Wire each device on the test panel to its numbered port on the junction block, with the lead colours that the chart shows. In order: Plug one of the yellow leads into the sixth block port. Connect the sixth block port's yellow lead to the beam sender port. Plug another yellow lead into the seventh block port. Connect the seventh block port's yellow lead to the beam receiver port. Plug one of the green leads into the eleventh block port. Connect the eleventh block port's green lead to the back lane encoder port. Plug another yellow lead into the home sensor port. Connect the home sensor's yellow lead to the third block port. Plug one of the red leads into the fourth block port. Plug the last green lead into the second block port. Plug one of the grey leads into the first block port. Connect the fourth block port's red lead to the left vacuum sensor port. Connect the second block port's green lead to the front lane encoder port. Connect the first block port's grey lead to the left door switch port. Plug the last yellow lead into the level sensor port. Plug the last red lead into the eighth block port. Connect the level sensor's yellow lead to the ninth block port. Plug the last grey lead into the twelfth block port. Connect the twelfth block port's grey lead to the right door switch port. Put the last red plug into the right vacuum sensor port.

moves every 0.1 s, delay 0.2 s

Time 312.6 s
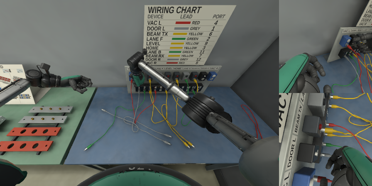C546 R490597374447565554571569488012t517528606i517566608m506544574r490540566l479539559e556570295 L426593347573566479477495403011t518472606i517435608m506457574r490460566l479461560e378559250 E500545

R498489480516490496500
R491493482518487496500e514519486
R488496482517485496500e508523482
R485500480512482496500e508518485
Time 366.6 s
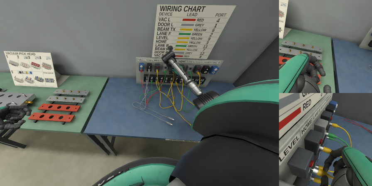C546 R566606405496590543599509490002t517534607i521557610m506545562r490543555l478542551e573579310 L379593299574566516525495403011t518472606i517435608m506457574r490460566l479461560e382559191 E472545

R500496502t504519488
R501494503t504520488i504482487
R501494506
R500495508
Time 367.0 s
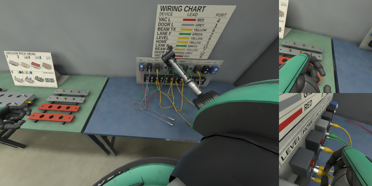C546 R566604406496590543599509490002t517534607i519557609m506545563r490543555l478542551e573578310 L380593299574566516525495403011t518472606i517435608m506457574r490460566l479461560e383559191 E472545

R500496510
R500498511
hold
hold
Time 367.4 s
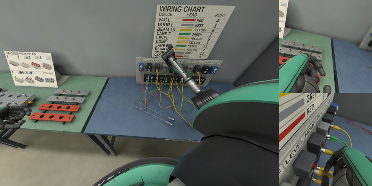C546 R566603408497590543599509489002t516535606i518557609m506545563r490543555l478542551e571577313 L380593299574566516525495403011t518472606i517435608m506457574r490460566l479461560e383559192 E472545

R501500502
R501500498
R501500498
hold
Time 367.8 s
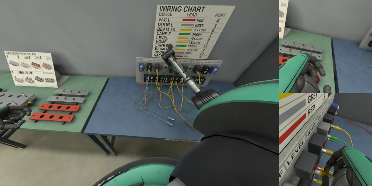C546 R566603407497590543599509490002t516535606i518557609m506545563r490543555l478542551e572577311 L380593299574566516525495403011t518472606i517435608m506457574r490460566l479461560e383559191 E472545

R500499499t504518489i504483488
Rt504519488i504481487
Rt503514493i503487492
Rt501505498i501495498
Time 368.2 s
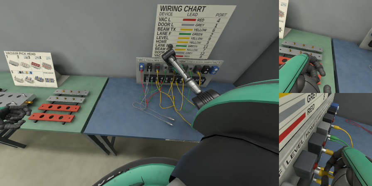C546 R566604407496590543599509490002t517534606i518557609m506545563r490543555l478542551e572578311 L380593299574566516525495403011t518472606i517435608m506457574r490460566l479461560e383559191 E472545

R500499500t500499500i500501500
hold
Rt500498500i500502500
Rt500497501i500502500
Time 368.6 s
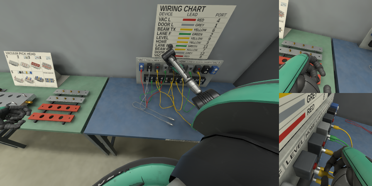C546 R566603407496590543599509490004t517533607i518558610m506545563r490543555l478542551e572577311 L380593299574566516525495403011t518472606i517435608m506457574r490460566l479461560e383559191 E472545

Rt500494500i500507499m500499502r500499501l500499501
Rt500494500i499508498m500499505r500499502l500500503
Rt500498499i499505498m500500506r500498506l500499504
Rm500500506r500499504l502497504
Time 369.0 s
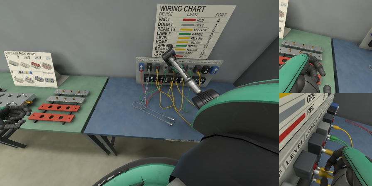C546 R566603407496590543599509490012t517527607i518565609m506544565r490542557l478541552e572577311 L380593299574566516525495403011t518472606i517435608m506457574r490460566l479461560e383559191 E472545

Rm500500505r500499506l501498505
Rt501501500m500499504r500499505
Rm500499503
Rr500500502l501500502
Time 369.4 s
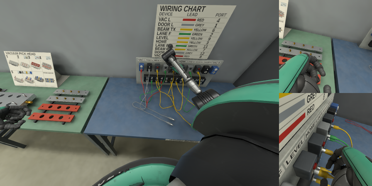C546 R566603407496590543599509490012t517528606i517566608m506544572r490540564l478539558e572577311 L380593299574566516525495403011t518472606i517435608m506457574r490460566l479461560e383559191 E472545

Ri500499500
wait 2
R501504504508498499500
R502508508515497498500t500502500i500497500
R502507505512498499500t500505500i501495500
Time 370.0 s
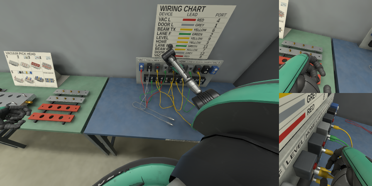C546 R566604408496588547599509491011t518528606i517566608m506543574r490540566l479539560e573578310 L380593299574566516525495403011t518472606i517435608m506457574r490460566l479461560e383559191 E472545

hold
R500500500502500500500t500499500i501495500
Ri500495500
R500500501500500500500i500495500
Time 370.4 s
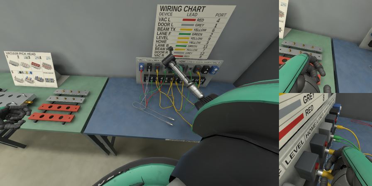C546 R567605409496582556599509494006t518531607i518560608m506543574r490540566l479539560e575581307 L380593299574566516525495403011t518472606i517435608m506457574r490460566l479461560e383559191 E472545

Ri500495500
R500500500t500502499i500499499
Rt501509496i502493495m500500498r500500498l500500498
Rt501514494i502489493m500500497r500500497l500500497
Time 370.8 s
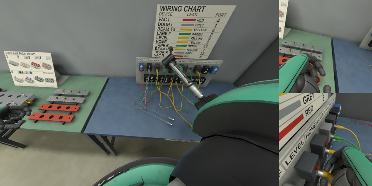C546 R567605409496582556599509494005t518530606i518556608m506543574r490540566l479539560e575581307 L380593299574566516525495403011t518472606i517435608m506457574r490460566l479461560e382559191 E472545

Rt501510496i502491495m500500497r500500497l501500497
Rt501510495i502489494m500500497r500500497l501501497
Rt500505497i501493496m500500497r500500497
Rm500500497r500500497l500500498
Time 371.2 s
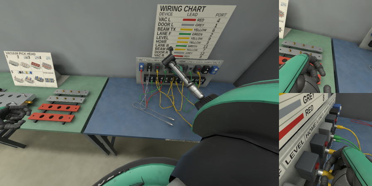C546 R567605409496583556599509494002t518533606i520556608m507543570r490540562l479539556e575581307 L380593299574566516525495403011t518472606i517435608m506457574r490460566l479461560e383559191 E472545

Rm500500497r500500497l500500498
Rm500500497l500500498
Rm500500497r500501497l500501498
hold
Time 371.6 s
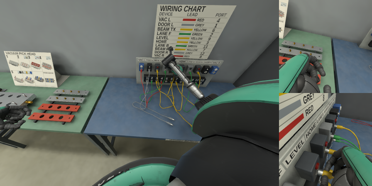C546 R567605409496582556599509494001t518534606i519557608m507543566r490540559l479540553e575581307 L380593299574566516525495403011t518472606i517435608m506457574r490460566l479461560e383559191 E472545

Rm500501498l500501499
Rr499501499l500501499
hold
R501501500
R501501501m500501499r500502499
hold
